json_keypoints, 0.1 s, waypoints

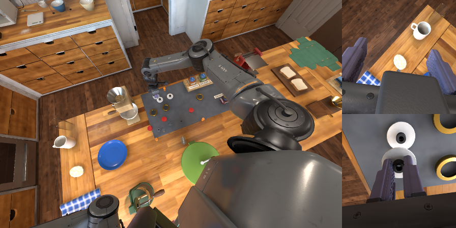R 550 -346 1006, 0 0 -100, -83 55 0, 17. L 613 440 1362, 71 0 -70, 0 -100 0, 94. Base. Head -54 69. Camera 192 -46 1769, 21 -30 -93, -81 -58 0
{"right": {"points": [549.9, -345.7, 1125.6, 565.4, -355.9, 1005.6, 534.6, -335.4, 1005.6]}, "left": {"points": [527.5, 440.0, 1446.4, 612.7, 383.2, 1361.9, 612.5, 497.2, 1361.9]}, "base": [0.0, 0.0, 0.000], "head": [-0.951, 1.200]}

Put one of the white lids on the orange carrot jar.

{"right": {"points": [509.0, -424.6, 1155.6, 521.3, -433.2, 1035.5, 495.0, -416.1, 1035.7]}, "left": {"points": [527.8, 440.5, 1446.1, 612.6, 383.6, 1361.1, 612.4, 497.6, 1361.0]}, "base": [0.0, 0.3, 0.000], "head": [-0.948, 1.200]}
